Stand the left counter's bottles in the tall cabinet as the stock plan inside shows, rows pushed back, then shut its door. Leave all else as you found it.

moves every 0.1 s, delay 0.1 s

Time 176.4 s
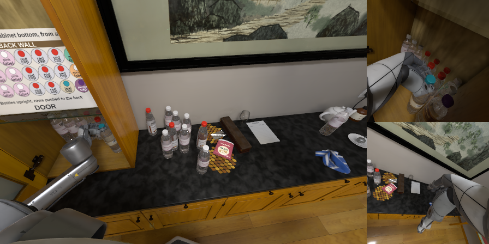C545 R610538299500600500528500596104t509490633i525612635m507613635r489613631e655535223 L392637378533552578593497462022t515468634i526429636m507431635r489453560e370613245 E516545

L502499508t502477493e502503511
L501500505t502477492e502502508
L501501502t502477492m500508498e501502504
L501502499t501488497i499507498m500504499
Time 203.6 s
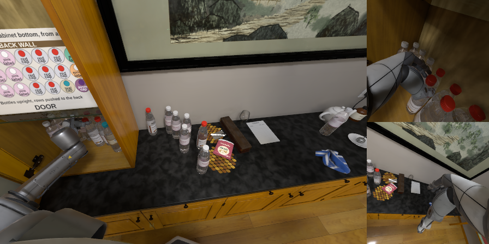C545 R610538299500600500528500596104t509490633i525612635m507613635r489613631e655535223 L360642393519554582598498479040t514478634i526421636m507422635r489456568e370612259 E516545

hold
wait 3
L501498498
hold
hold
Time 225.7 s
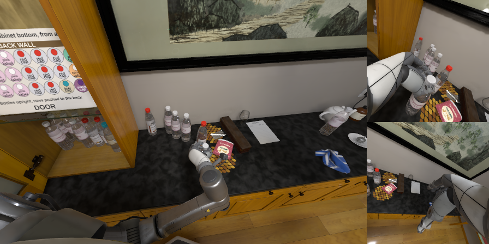C545 R610538299500600500528500596104t509490633i525612635m507613635r489613631e653534224 L525641348545555571585500447022t515470634i525430636m506433634r489453560e454647262 E516545

L460497495501495500500t500477493i498514496e476502492
L450497494501493500500t500477493e470502490
L446497494500493500500t500478493e468501487
L446498494500493500500t500477493e468500484
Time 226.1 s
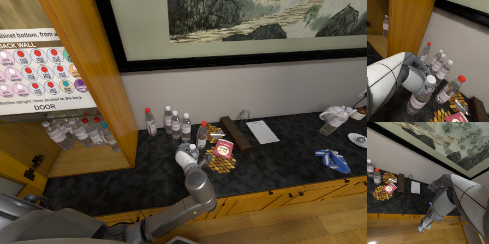C545 R610538299500600500528500596104t509490633i525612635m507613635r489613631e654534224 L507641346539554574589500454022t515470634i525430636m507432635r489453560e444648257 E516545

L446498494501492500500t500477493e469498484
L446498494501492500500t500477493e469497484
L445497494501492500500t500477493e468496483
L445497494500492500500t500477493e468494483
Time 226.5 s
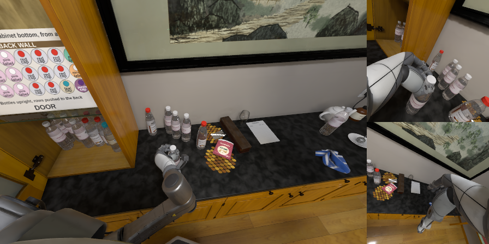C545 R610538299500600500528500596104t509490633i525612635m507613635r489613631e654535224 L484640344531554578593500463022t515470634i525430636m507433635r489453560e429647250 E516545

L445498493500492500500t499477493e469492483
L445498493501492500500t499477493e469491482
L445498494501492500500t499477493e469490482
L445497494500492500500t499477493e470488483
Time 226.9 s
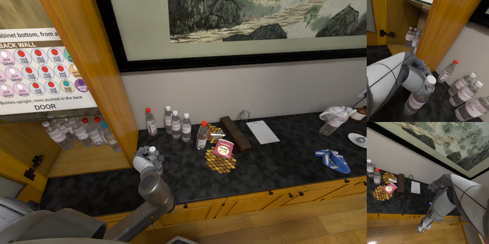C545 R610538299500600500528500596104t509490633i525612635m507613635r489613631e654535224 L461640342523554581596499473022t515470634i525430636m507433635r489453560e415643242 E516545

L446497494500492500500t499477492e471486483
L445497495501492500500t499477492e472484482
L445498496501492500500t499477492e473483483
L445497497500492500500t499478492e473483486
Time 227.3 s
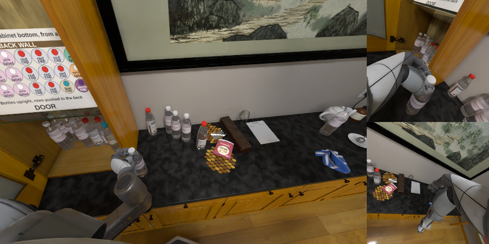C545 R610538299500600500528500596104t509490633i525612635m507613635r489613631e654535224 L437639341514553583599499484022t515469634i525430636m507433635r489453560e402637234 E516545

L446497500500492500500t499478493e475483489
L447497504501493500500t498478493e479485491
L447497507500493501500t498478493m500507497e492492489
L447497510500493501500t498478493e496495492
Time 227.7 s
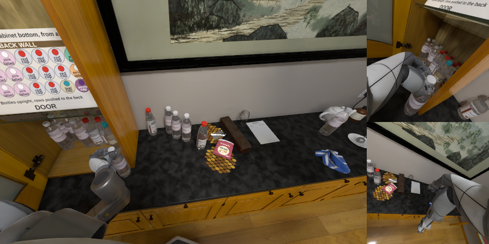C545 R610538299500600500528500596104t509490633i525612635m507613635r489613631e654535224 L414639342506553584600499494022t515470634i525430636m507433635r489453560e390629228 E516545

L447498512501493500500t498478493e490492499
L447499513501493500500t498478493e493496503
L447498514500493500500t498478493e500502504
L448498515500493500500t498478493e497500508
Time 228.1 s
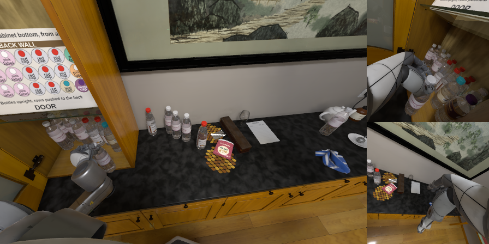C545 R610538299500600500528500596104t509490633i525612635m507613635r489613631e654535224 L391639348498553585600498503022t515470634i525430636m507433635r489453560e387626226 E516545

L448499515500493501500t498478493i499513496e490495512
L448499515500494501500t498478493e487493514
L448498515501494500500t498478493e486492516
L448498515501494500500t497478493e487492517
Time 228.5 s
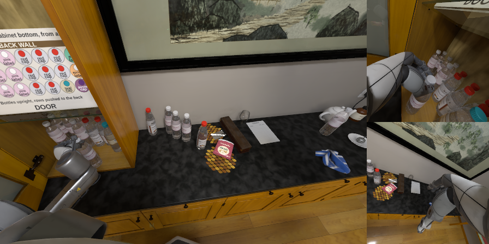C545 R610538299500600500528500596104t509490633i525612635m507613635r489613631e654535224 L369639355491554584599499511022t515470634i526430636m507432635r489453560e383624230 E516545

L448497515500494500500t497478493e487492519
L448497516500494500500t497478493e487491521
L451496517500495501500t497478493e487491522
L455494518500496501500t497478493e488491524
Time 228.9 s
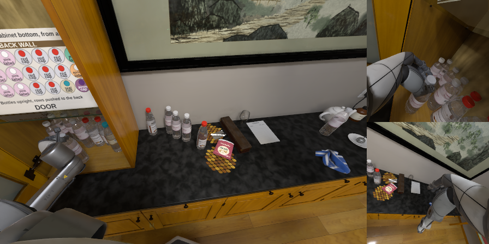C545 R610538299500600500528500596104t509490633i525612635m507613635r489613631e655535223 L346639362485553583598498519022t515470634i526430636m507432635r489453560e378620237 E516545

L464495520t497478493e491493526
L475497524t497478493m499507498e495496529
L484499527501499500500t497478493e499499531
L490500527t497478493e501500532
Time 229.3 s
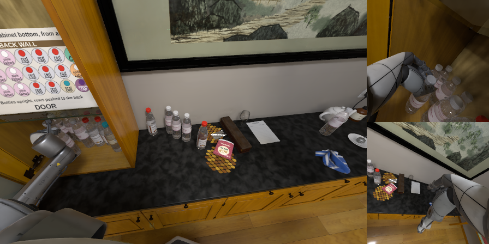C545 R610538299500600500528500596104t509490633i525612635m507613635r489613631e655535223 L332638372483553583598499521022t515470634i526430636m507432635r489453560e374617248 E516545

L493501524t497478493m500507497e502500528
L495501519t497478493e503500524
L496500514t497478493e503499519
L497499511t497478493e502499516
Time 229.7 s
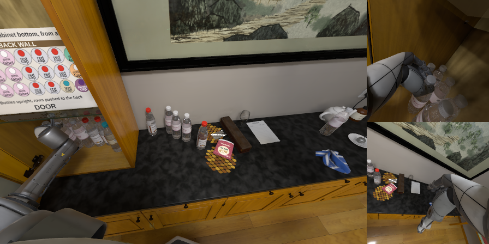C545 R610538299500600500528500596104t509490633i525612635m507613635r489613631e655535223 L329639382482553583598498522022t515470634i526430636m507432635r489453560e374617258 E516545

L498499509t497478493e502500514
L499499507t497478493e502500511
L500499504t497478493e502500508
L500502500t497482495i499511497m500505498e501500504
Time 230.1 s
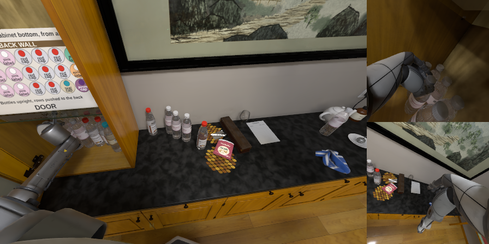C545 R610538299500600500528500596104t509490633i525612635m507613635r489613631e655535223 L328640387482553583598498522022t515470634i526430636m507432635r489453560e375617264 E516545

Lt499493498i499504499m500502499e501501502
L501500498t500501500i499500500m499500500
Li499499500m500499500
Lt500501500i500499500m500499500
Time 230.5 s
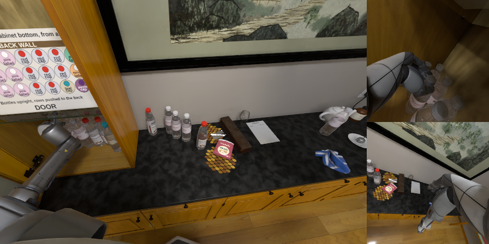C545 R610538299500600500528500596104t509490633i525612635m507613635r489613631e654535223 L327641387482553583598499522025t515471634i526429636m507432635r489453560e375617265 E516545

Li500499500m500499500
Lt500502500i500498500m500497500
Lt499505500i500493499m500493500r500501503
Lt499506500i500491499m500492500r500501505
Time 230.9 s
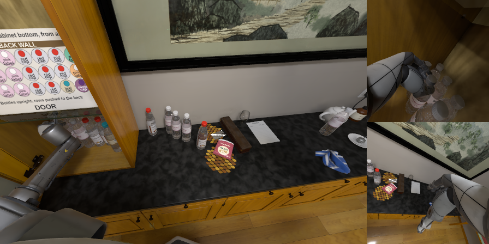C545 R610538299500600500528500596104t509490633i525612635m507613635r489613631e655535223 L327641387482553583598498522028t515472634i526426636m507429635r489453560e375617265 E516545

Lt499504500i500494499r500501506
Li500499500m500497500r500501506
Lr500501505
Lm500499500r500502504
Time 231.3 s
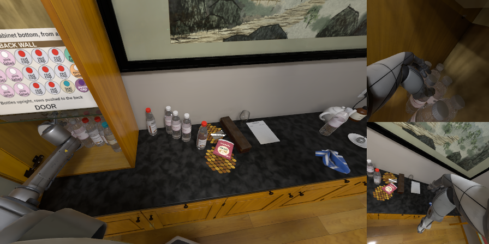C545 R610538299500600500528500596104t509490633i525612635m507613635r489613631e655535223 L327641387482553583598498522040t514477634i526420635m507422635r489455567e375617265 E516545

Lr500502503
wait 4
L501499498
hold
L501498499
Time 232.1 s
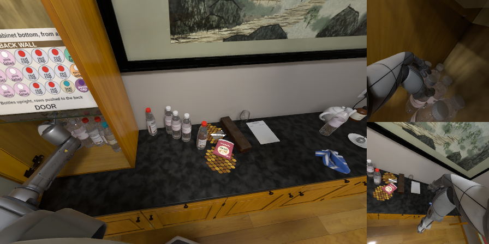C545 R610538299500600500528500596104t509490633i525612635m507613635r489613631e655535223 L327641387482553583598498522040t514477634i526421635m507421635r489457571e375617265 E516545

hold
hold
L505496490
L511494481
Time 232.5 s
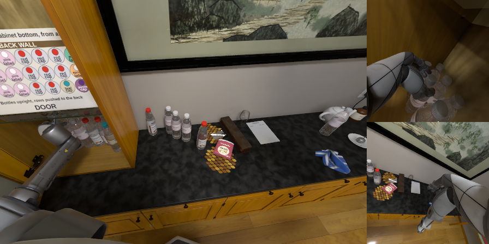C545 R610538299500600500528500596104t509490633i525612635m507613635r489613631e655535223 L328641387482553583598498522040t514477634i526421635m507421635r489457571e375617265 E516545

L522494474e499504475
L534495472500501500500e502506473
L543497473e508510475
L548497475499502500500e512512478
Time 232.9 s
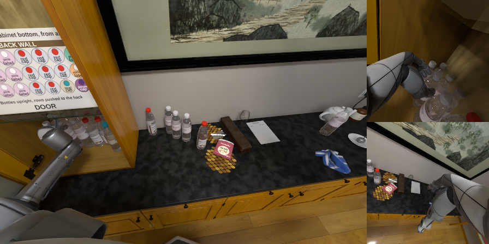C545 R610538299500600500528500596104t509490633i525612635m507613635r489613631e655534223 L337639378482553583598498522040t514477634i526421635m507421635r489457571e375619254 E516545

L550498477e513513481
L551499478500502500500e514513483
L551499479e516513485
L550498478500502500500e517513487
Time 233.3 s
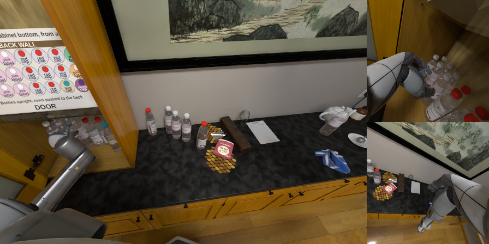C545 R610538299500600500528500596104t509490633i525612635m507613635r489613631e654535224 L358638368484554583598499520040t514477634i526421635m507421635r489457571e380624246 E516545

L550498478500502500500e518513489
L551499479500502500500e519514490
L551499479500502500500e521514492
L550499479500502500500e522514493
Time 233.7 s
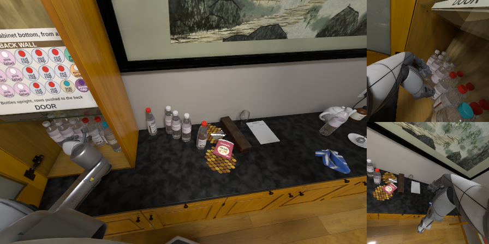C545 R610538299500600500528500596104t509490633i525612635m507613635r489613631e654535224 L379637359486554583598499517040t514477634i526421635m507421635r489457571e388630240 E516545

L550499480500502500500e523513494
L551499480500502500500e525514497
L552498482e526515499
L552498485500502499500e532516502
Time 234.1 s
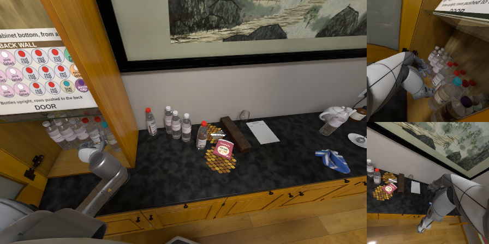C545 R610538299500600500528500596104t509490633i525612635m507613635r489613631e654535224 L401637350487554583599500515040t514477634i526421635m507421635r489457571e398635237 E516545

L553499489e546519500
L553499494500502500500e549519503
L551498502500502500500e541514514
L546499510500503500500e533510522
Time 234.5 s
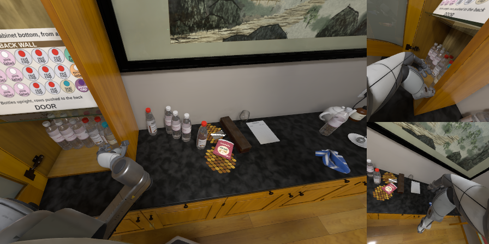C545 R610538299500600500528500596104t509490633i525612635m507613635r489613631e654535224 L424636345489554584599499513040t514477634i526421635m507421635r489457571e415643238 E516545

L538499519500503500500e527508528
L529499528500504500500e521505533
L521499537500505499500e514502538
L515498544500505499500e509500541
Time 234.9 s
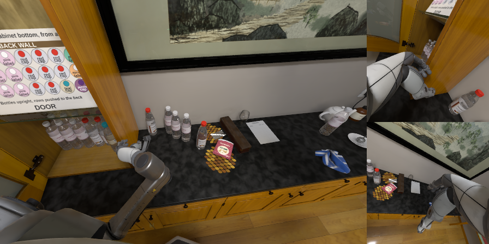C545 R610538299500600500528500596104t509490633i525612635m507613635r489613631e654535224 L441636353492554584600500509040t514477634i526421635m507421635r489457571e427647249 E516545

L508497549500506500500e504497542
L502497552500507500500e499494542
L498498553500507500500e496492541
L496498553500507499500e495490539
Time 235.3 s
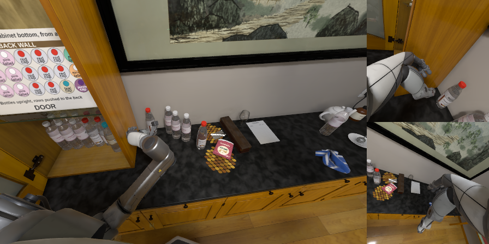C545 R610538299500600500528500596104t509490633i525612635m507613635r489613631e654534224 L446635374499554584600500501040t514477634i526421635m507421635r489457571e429645267 E516545

L495497553500507499500e494488538
L494497551500507500500e494487536
L494498542500506500500e495488530
L495498531500504500500e496490523
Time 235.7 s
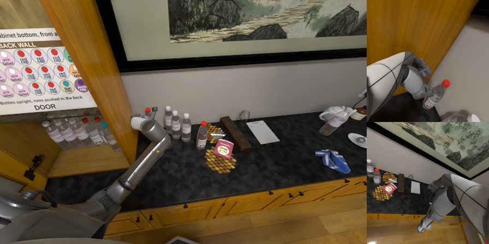C545 R610538299500600500528500596104t509490633i525612635m507613635r489613631e654535223 L445635397507554584600500492040t514477634i526421635m507421635r489457571e427641283 E516545

L496498517
hold
L498499499500501499500
hold
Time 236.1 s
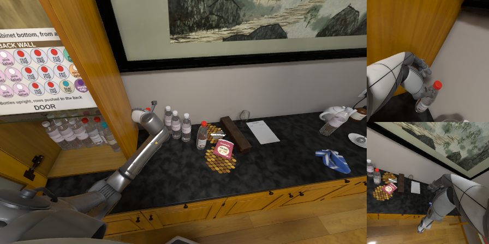C545 R610538299500600500528500596104t509490633i525612635m507613635r489613631e654534223 L444634406510555583599500488040t514477634i526421635m507421635r489457571e427638289 E516545

hold
hold
hold
L498500499
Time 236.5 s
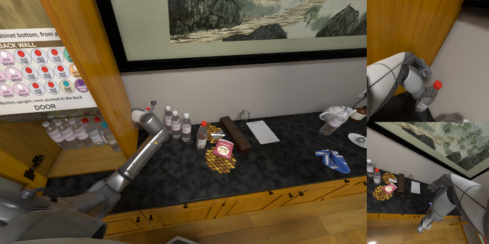C545 R610538299500600500528500596104t509490633i525612635m507613635r489613631e654534223 L444634406511555583599499487040t514477634i526421635m507421635r489457571e426638289 E516545

L497500499
L498500499
hold
hold
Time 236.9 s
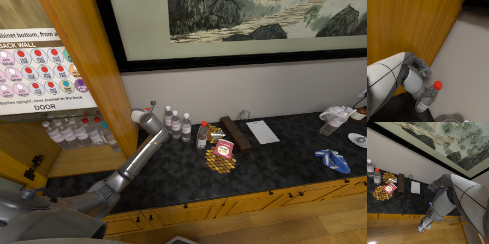C545 R610538299500600500528500596104t509490633i525612635m507613635r489613631e654534223 L444634406511555583599500487040t514477634i526421635m507421635r489457571e426638289 E516545

hold
L499507510
L499515521
L498520527
L498520527t500498500i500502500m500501500
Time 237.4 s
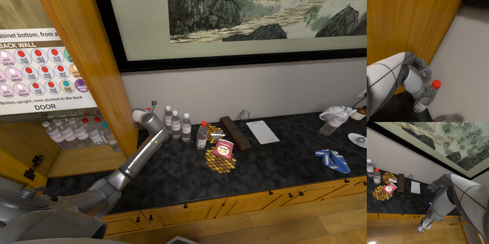C545 R610538299500600500528500596104t509490633i525612635m507613635r489613631e654535223 L444638411511555583599500488040t514477634i526421635m507421635r489457571e427637291 E516545

L499516520t500496500
L499510512t501489498i499505499m500505499r500499498e502494511
L499504505t500499500i500501500m500501500r500499500
L498500501r500500501
